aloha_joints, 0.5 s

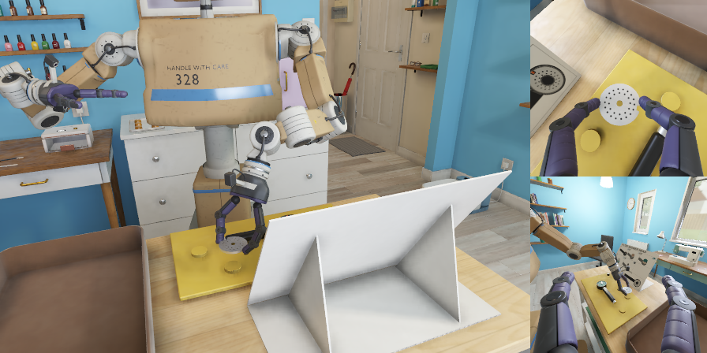R joints 7 53 18 123 -57 32 154, 359 -219 358, 32 95 -7, 95 -32 3, 126, tips 0 -74 146, 0 74 147. L joints 44 10 -36 77 -61 -53 154, 529 73 72, 46 -33 -83, -59 -81 0, 55, tips 0 37 146, 0 -34 146. Torso joints 552. Base. Camera 1210 140 501, -92 1 -38, 2 100 -4
[0.773, 0.176, -0.634, 1.336, -1.068, -0.922, 2.686, 0.44, 0.000, 0.037, 0.146, 0.000, -0.034, 0.146, 0.119, 0.933, 0.306, 2.151, -0.990, 0.557, 2.692, 1.00, 0.000, -0.074, 0.146, 0.000, 0.074, 0.147, 0.552, 0.000, 0.000, 0.000]

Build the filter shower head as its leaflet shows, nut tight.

[0.648, 0.524, -0.594, 1.751, -1.332, -0.638, 2.811, 0.32, 0.000, 0.027, 0.144, 0.000, -0.021, 0.144, 0.117, 0.933, 0.306, 2.149, -0.990, 0.558, 2.689, 1.00, 0.000, -0.074, 0.146, 0.000, 0.074, 0.147, 0.553, 0.000, 0.000, 0.000]
